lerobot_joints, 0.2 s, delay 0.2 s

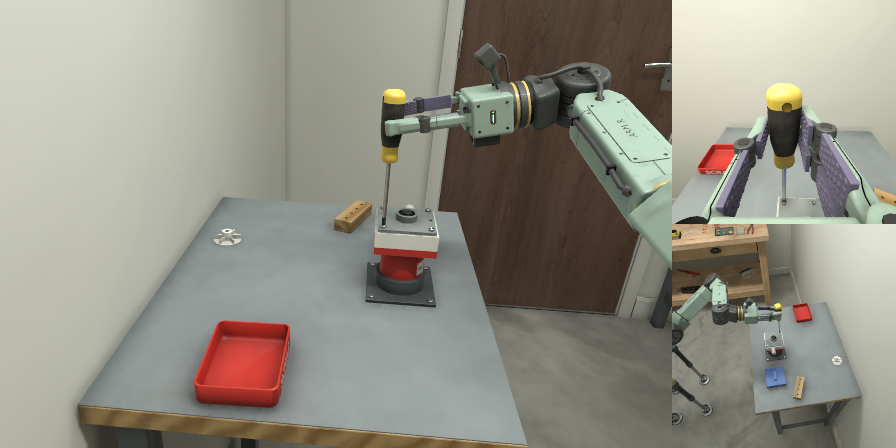R joints -33 106 63 118 140 89 -74, 782 -212 282, 97 -11 -19, -12 -99 -1, 32. Torso joints 487. Base. Camera 942 513 473, -10 -90 -43, -100 9 4
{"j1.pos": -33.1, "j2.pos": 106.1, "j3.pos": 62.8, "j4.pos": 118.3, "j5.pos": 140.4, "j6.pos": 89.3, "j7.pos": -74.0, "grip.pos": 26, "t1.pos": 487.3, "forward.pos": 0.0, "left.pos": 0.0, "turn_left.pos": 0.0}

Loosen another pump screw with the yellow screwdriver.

{"j1.pos": -18.6, "j2.pos": 114.0, "j3.pos": 72.9, "j4.pos": 106.3, "j5.pos": 141.7, "j6.pos": 111.5, "j7.pos": -85.3, "grip.pos": 0, "t1.pos": 486.9, "forward.pos": 0.2, "left.pos": -0.2, "turn_left.pos": 0.0}
